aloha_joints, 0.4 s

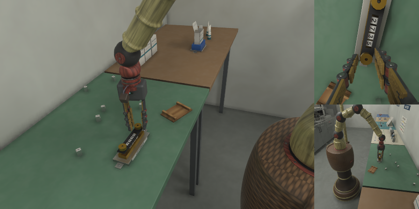R joints -18 19 35 88 1 37 71, 571 182 70, 0 1 -100, 80 59 0, 37. Torso joints 263. Base. Camera 5 574 618, 62 -54 -57, -69 -72 -7
[-0.320, 0.335, 0.615, 1.534, 0.012, 0.653, 1.246, 0.28, 0.263, 0.000, 0.000, 0.000]

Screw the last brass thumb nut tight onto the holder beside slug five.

[-0.321, 0.332, 0.618, 1.535, 0.011, 0.651, 0.254, 0.28, 0.263, 0.000, 0.000, 0.000]
